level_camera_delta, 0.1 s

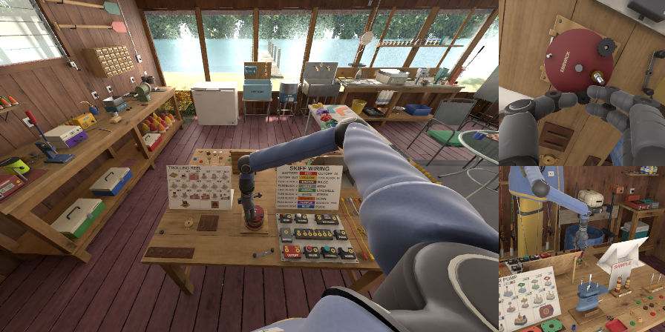R -14 832 568, 0 100 0, 29 0 -96, 13, tips 0 -18 159, 15 17 160, -15 17 160. Base. Camera 934, 0 63 77, 100 0 0

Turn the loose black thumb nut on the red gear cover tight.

R500500500500509500498t500501498i500499499m500499498 B500500500
